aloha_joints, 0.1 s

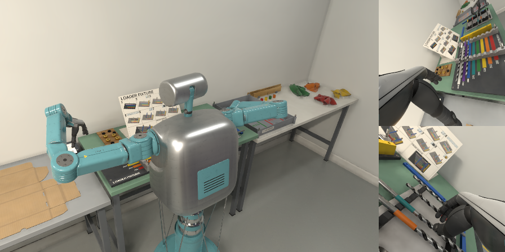R joints 80 116 -90 132 63 -34 31, 353 -459 72, 7 0 -100, 100 0 7, 12, tips 15 33 124, 24 60 125, 6 60 125. L joints 91 95 -62 109 116 -76 -29, 399 417 229, 1 0 -100, -71 71 0, 96, tips 15 12 123, 21 -106 124, 4 -106 125. Torso joints 273. Base. Camera -794 634 970, 69 -51 -50, -57 -82 5
[1.585, 1.659, -1.075, 1.896, 2.016, -1.333, -0.512, 1.00, 0.015, 0.012, 0.123, 0.021, -0.106, 0.124, 0.004, -0.106, 0.125, 1.394, 2.019, -1.573, 2.310, 1.107, -0.591, 0.544, 0.12, 0.015, 0.033, 0.124, 0.024, 0.060, 0.125, 0.006, 0.060, 0.125, 0.273, 0.000, 0.000, 0.000]

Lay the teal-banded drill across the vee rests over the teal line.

[1.586, 1.661, -1.074, 1.900, 2.015, -1.333, -0.508, 1.00, 0.015, 0.012, 0.123, 0.021, -0.106, 0.124, 0.004, -0.106, 0.125, 1.393, 2.021, -1.574, 2.309, 1.109, -0.587, 0.542, 0.13, 0.015, 0.033, 0.124, 0.024, 0.060, 0.125, 0.006, 0.061, 0.126, 0.273, 0.000, 0.000, 0.000]
